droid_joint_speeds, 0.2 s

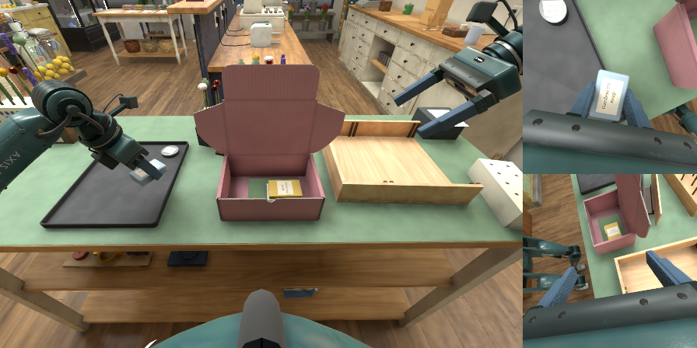R joints 85 62 -63 81 -55 91 -58, 496 -280 258, 6 71 -71, 100 -9 0, 110. L joints 52 52 -38 104 -109 91 2, 510 265 105, 30 -23 -93, -58 -81 1, 45. Torso joints 360. Base. Head 0 42. Camera 113 0 454, 74 0 -67, 0 -100 0

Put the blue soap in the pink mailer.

[0.00, 0.00, 0.00, 0.00, 0.00, 0.00, 0.00, 0.00, 0.29, -0.45, -0.22, -0.12, 0.12, 0.16, -0.55, 0.68, 0.000, 0.000, 0.000, 0.00, 0.00, 0.00]
